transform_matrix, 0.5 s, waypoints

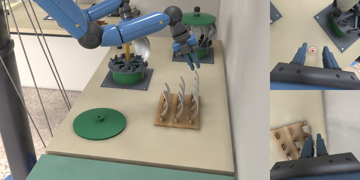R 695 -102 165, 43 -9 -90, 88 -19 44, 13. L 461 325 102, 24 -44 -86, -87 -50 1, 46. Base. Camera 424 -1307 750, 2 87 -50, 100 -3 -1
right matrix: 0.209 0.879 0.429 0.695 0.978 -0.189 -0.090 -0.102 0.002 0.438 -0.899 0.165; gripper: 0.013
left matrix: 0.432 -0.868 0.245 0.461 -0.749 -0.496 -0.439 0.325 0.502 0.006 -0.865 0.102; gripper: 0.046
base: 0.000 0.000 0.000

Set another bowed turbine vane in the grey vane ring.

right matrix: 0.209 0.879 0.429 0.701 0.978 -0.188 -0.089 -0.104 0.002 0.438 -0.899 0.132
left matrix: 0.431 -0.868 0.246 0.461 -0.749 -0.496 -0.438 0.325 0.502 0.005 -0.865 0.102
